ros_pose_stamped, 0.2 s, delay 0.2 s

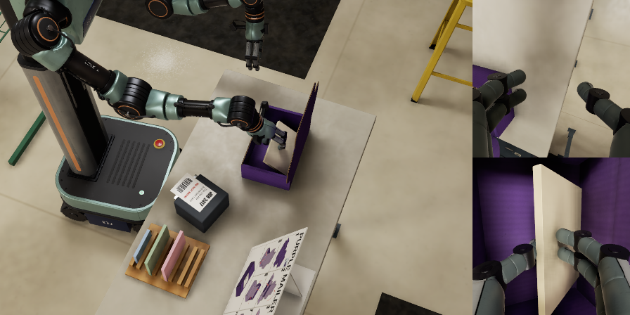R 692 -158 65, 38 22 -90, 93 -4 38, 12, tips 0 -16 146, 12 13 147, -12 14 147. L 570 109 107, 10 -32 -94, 4 95 -31, 56, tips 0 37 146, 12 -35 147, -12 -35 147. Base. Camera 886 -1204 1767, -15 49 -86, 97 24 -3
right_pose: {position: {x: 0.6915, y: -0.1578, z: 0.0653}, orientation: {x: 0.688, y: 0.691, z: 0.216, w: 0.058}}
right_gripper: {position: 0.0123}
right_thumb: {thumb_x: 0.0000, thumb_y: -0.0158, thumb_z: 0.1461}
right_index: {index_x: 0.0115, index_y: 0.0131, index_z: 0.1466}
right_middle: {middle_x: -0.0115, middle_y: 0.0141, middle_z: 0.1470}
left_pose: {position: {x: 0.5699, y: 0.1088, z: 0.1072}, orientation: {x: 0.009, y: 0.986, z: -0.160, w: 0.053}}
left_gripper: {position: 0.0557}
left_thumb: {thumb_x: 0.0000, thumb_y: 0.0375, thumb_z: 0.1458}
left_index: {index_x: 0.0115, index_y: -0.0352, index_z: 0.1468}
left_middle: {middle_x: -0.0115, middle_y: -0.0354, middle_z: 0.1466}
base: {forward: 0.0000, left: 0.0000, turn_left: 0.000}

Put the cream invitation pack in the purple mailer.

right_pose: {position: {x: 0.6768, y: -0.1574, z: 0.0465}, orientation: {x: 0.712, y: 0.690, z: 0.120, w: -0.043}}
right_gripper: {position: 0.0513}
right_thumb: {thumb_x: 0.0000, thumb_y: -0.0374, thumb_z: 0.1447}
right_index: {index_x: 0.0115, index_y: 0.0293, index_z: 0.1467}
right_middle: {middle_x: -0.0115, middle_y: 0.0349, middle_z: 0.1462}
left_pose: {position: {x: 0.5694, y: 0.1088, z: 0.1076}, orientation: {x: 0.009, y: 0.986, z: -0.161, w: 0.054}}
left_gripper: {position: 0.0553}
left_index: {index_x: 0.0115, index_y: -0.0355, index_z: 0.1468}
left_middle: {middle_x: -0.0115, middle_y: -0.0350, middle_z: 0.1467}
